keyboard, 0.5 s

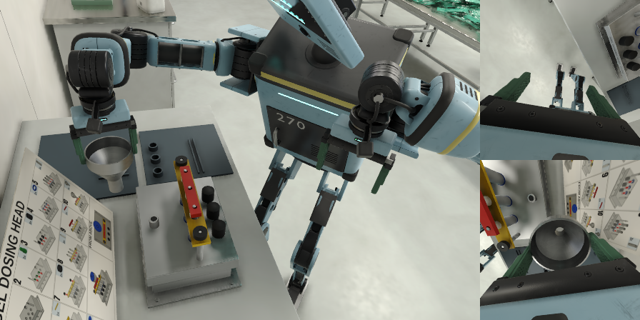R -256 551 632, 1 100 -1, -91 0 -41, 103. L 267 492 542, 1 100 1, -86 0 52, 110. Base. Camera 1612, 6 65 75, 100 -8 0

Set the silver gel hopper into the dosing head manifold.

R> d88 f17 s55 x9
